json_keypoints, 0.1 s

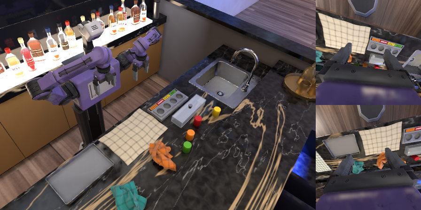R 339 -117 435, 0 0 -100, 0 100 0, 94. L 318 171 354, 1 0 -100, -8 100 0, 94. Base. Camera 1069 -627 1261, -40 55 -73, 75 66 8
{"right": {"points": [339.1, -116.6, 555.3, 339.1, -173.5, 435.3, 339.2, -59.5, 435.4]}, "left": {"points": [316.4, 170.8, 474.4, 312.9, 228.0, 354.5, 322.2, 114.4, 354.2]}, "base": [0.0, 0.0, 0.000]}

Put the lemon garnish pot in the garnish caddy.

{"right": {"points": [339.2, -116.4, 555.2, 339.2, -173.3, 435.1, 339.3, -59.3, 435.2]}, "left": {"points": [317.8, 178.5, 470.2, 306.2, 234.4, 350.3, 336.1, 124.4, 350.3]}, "base": [0.1, 0.0, 0.000]}
